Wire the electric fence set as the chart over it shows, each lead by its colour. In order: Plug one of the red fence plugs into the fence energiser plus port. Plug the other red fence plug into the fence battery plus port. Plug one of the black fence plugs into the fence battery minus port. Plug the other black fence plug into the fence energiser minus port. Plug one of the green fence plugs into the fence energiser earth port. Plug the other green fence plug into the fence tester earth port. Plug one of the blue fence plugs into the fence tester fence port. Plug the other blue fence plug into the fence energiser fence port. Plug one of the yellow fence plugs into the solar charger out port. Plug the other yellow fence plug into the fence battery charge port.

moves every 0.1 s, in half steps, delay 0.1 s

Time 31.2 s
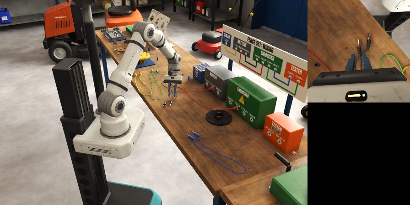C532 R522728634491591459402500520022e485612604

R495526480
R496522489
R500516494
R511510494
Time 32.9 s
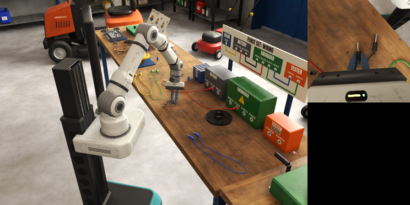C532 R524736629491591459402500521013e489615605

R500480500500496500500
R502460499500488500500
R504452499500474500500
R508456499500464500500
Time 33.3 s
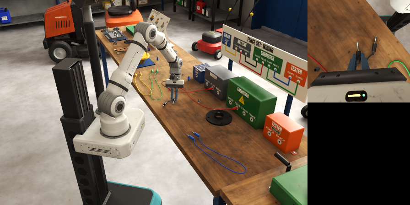C532 R525731629493591458401500515013e487613604

R519460500500454500500
R529460498500448500500
R539466497500444500500
R546474497500442500500
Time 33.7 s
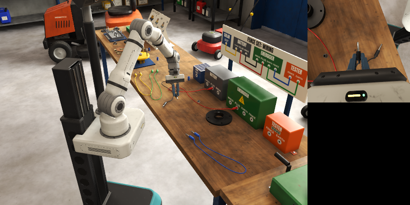C532 R529723629507591459402500482013e482608600

R550482498500442500500
R552488497500444500500
R554494496499444498500
R554496496499444498500
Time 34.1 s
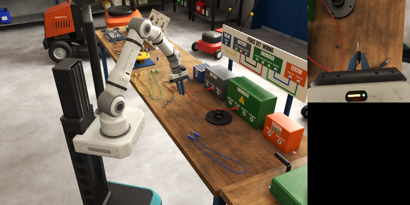C532 R540719628523591465417499444013e481605596

R552498497500444500500
R552500497500444500500
R554502498500442500500
R554502498500442500500
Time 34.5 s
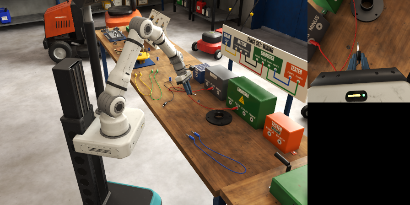C532 R551719628535591477446499416013e482603593

R552504499502444499500
R553504501502444499500
R552506503500444500500
R552510503500444500500
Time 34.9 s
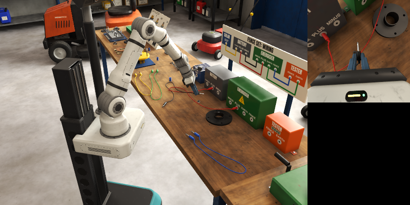C532 R562720628542591493484499401013e486603588

R546514505500446500500
R542516507500450500500
R536516511499458498500
R534516512501464497500
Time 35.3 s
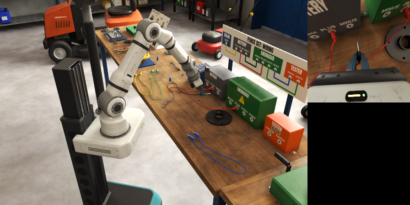C532 R571723629541591508521499402013e492605586

R532516514502474499500
R537514515500482500500
R532508514
R523502511
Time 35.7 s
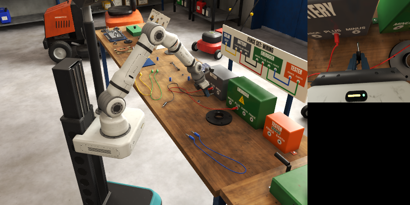C532 R579726632540591515537499407013e498609586

R512500504
hold
hold
hold
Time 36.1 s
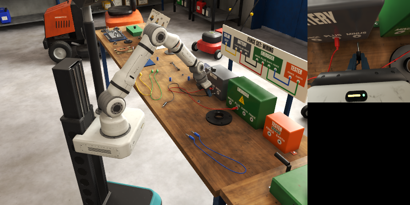C532 R581727633540590515538499407013e500611587

R508498504501500502500
R515498507503498501500
R520500508
R517500507
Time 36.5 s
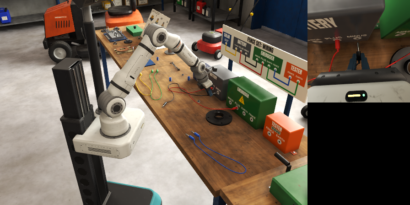C532 R583727634539591516538500408013e501612587

R517500507
R519498506
R522500507
R525500511
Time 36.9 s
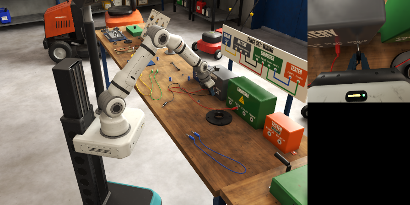C532 R586726635539591517539500408013e503614587

R527500512
R532500512
R529500511
R532502514
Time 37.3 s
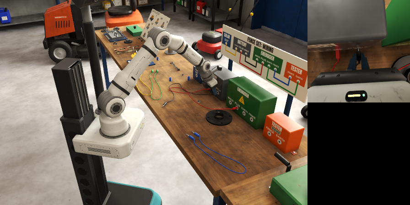C532 R590726637538591516538500408012e505617589

R527500512
hold
hold
R505500502
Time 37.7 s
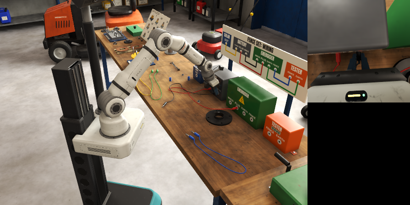C532 R592727638537591516538500408012e507619589

R497500499
R495498498
R495498498
hold
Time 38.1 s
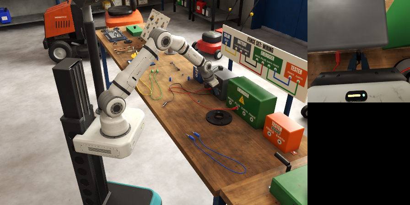C532 R592727638539591517538500408012e506618589

hold
R495498498500500500510
R495498498500500500509
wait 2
R496490499500502500507
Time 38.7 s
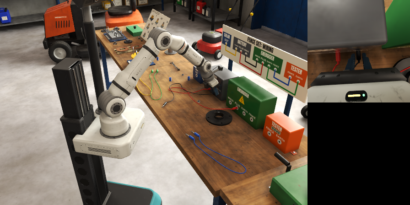C532 R591726637539591517538501408021e505617589

R488472496
R474454492500508500500
R462448488500520500500
R451454485498534501500
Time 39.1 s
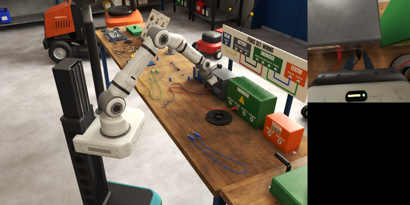C532 R589721636540590516536501407028e502614587

R446464485498546501500
R444474483500552500500
R442482484500556500500
R438486485500556500500
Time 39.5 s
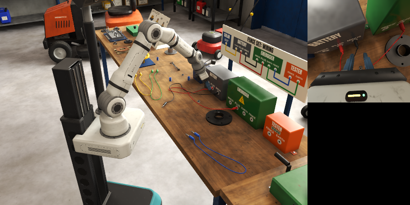C532 R578714633542590503507500400028e493606587

R437490488500556500500
R435492490500558500500
R434496493501558502500
R434500499500556500500
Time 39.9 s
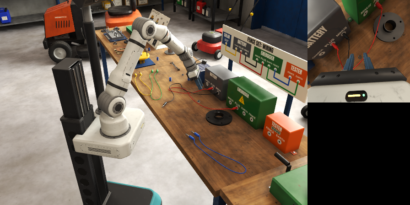C532 R565711631541590487468501405028e486603589

R435502501498556501500
R436504503498556501500
R435504508501556502500
R436504509500556500500
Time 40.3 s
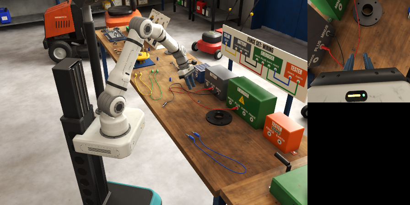C532 R552712631532590472433501426028e482603593

R436506511500556500500
R436510511500556500500
R436510511501556502500
R437510513501556502500
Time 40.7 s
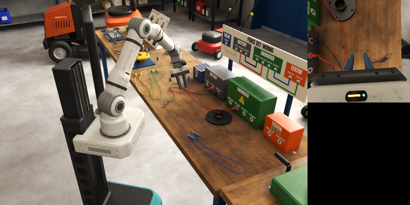C532 R538713633519591462409501458028e480605597

R437512513500554500500
R440514510500552500500
R443516507500550500500
R451518504501546502500
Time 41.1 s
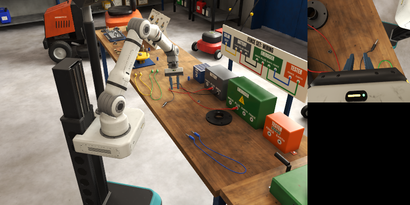C532 R525715636503591458400501495028e479607600

R458518502501540502500
R467520496500532500500
R474524492500526500500
R484526491500518500500
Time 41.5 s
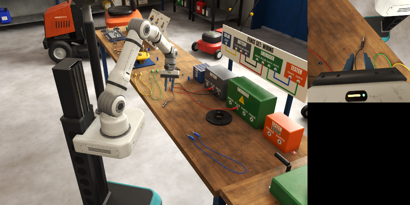C532 R516719636491591459403501524028e480608602

R492522490500510500500
R496516493
hold
R499502498
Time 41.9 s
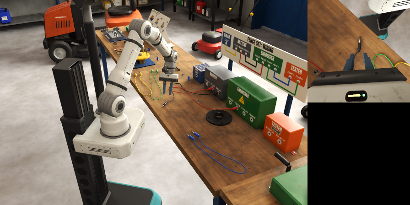C532 R514724634487591460406501533028e481608602

hold
hold
R496512489501504502500
R491524480501506502500
